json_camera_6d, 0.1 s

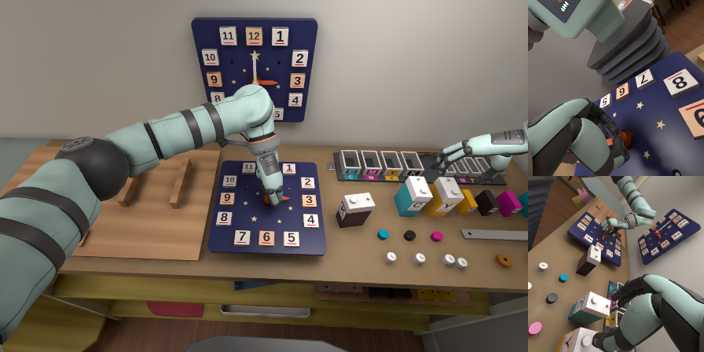R 388 -3 492, 1 62 79, -89 -35 28, 50, tips 12 8 104, 18 71 105, 3 71 105. L 13 50 571, 1 61 79, -43 -71 56, 0, tips 15 -31 87, 16 -46 88, 5 -37 62. Base. Head 3 44. Camera 543, -1 -61 -79
{"right": {"position": [0.388, -0.003, 0.492], "rotation": [-0.447, 0.708, -0.548, -0.895, -0.348, 0.280], "gripper": 0.050, "thumb": [0.012, 0.008, 0.104], "index": [0.018, 0.071, 0.105], "middle": [0.003, 0.071, 0.105]}, "left": {"position": [0.013, 0.050, 0.571], "rotation": [-0.903, 0.347, -0.254, -0.430, -0.709, 0.558], "gripper": 0.000, "thumb": [0.015, -0.031, 0.087], "index": [0.016, -0.046, 0.088], "middle": [0.005, -0.037, 0.062]}, "base": [0.000, 0.000, 0.000], "head": [0.049, 0.766]}

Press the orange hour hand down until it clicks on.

{"right": {"position": [0.388, -0.004, 0.493], "rotation": [-0.446, 0.707, -0.548, -0.895, -0.346, 0.282], "gripper": 0.050, "thumb": [0.012, 0.008, 0.104], "index": [0.018, 0.070, 0.105], "middle": [0.003, 0.071, 0.105]}, "left": {"position": [0.011, 0.058, 0.581], "rotation": [-0.903, 0.344, -0.256, -0.429, -0.709, 0.560], "gripper": 0.000, "thumb": [0.016, -0.038, 0.086], "index": [0.017, -0.040, 0.087], "middle": [0.005, -0.037, 0.058]}, "base": [0.000, 0.000, 0.000], "head": [0.050, 0.765]}
